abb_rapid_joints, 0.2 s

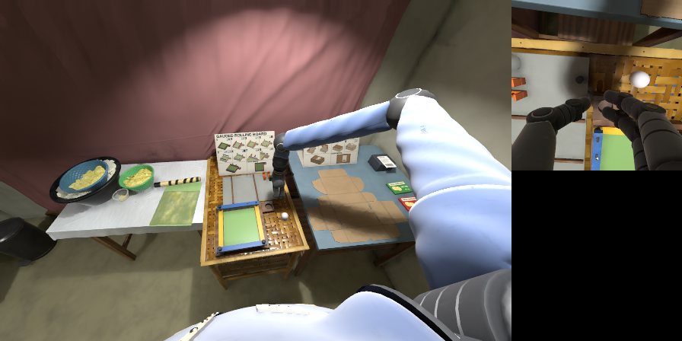R joints 89 37 -121 99 -59 -6 -29, 724 -232 114, 0 0 -100, -100 0 0, 20, tips 0 -22 177, 15 21 178, -15 20 178. Torso joints 874. Base. Camera 138 -19 937, 69 -11 -72, -16 -99 0
MoveAbsJ [89.0,36.8,-120.8,99.4,-59.1,-5.9,-28.5], vmax, fine, tool0;
g_MoveTo 19.8;
Set_thumb [0.0,-21.6,176.9];
Set_index [15.2,21.1,178.0];
Set_middle [-15.2,20.2,178.0];
Set_torso [873.5];
Set_base [0.0,0.0,0.0];

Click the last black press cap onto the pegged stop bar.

MoveAbsJ [88.4,36.1,-121.2,93.6,-57.7,-3.8,-32.8], vmax, fine, tool0;
g_MoveTo 20.3;
Set_thumb [0.0,-21.8,176.9];
Set_index [15.2,20.7,177.8];
Set_middle [-15.2,20.3,178.1];
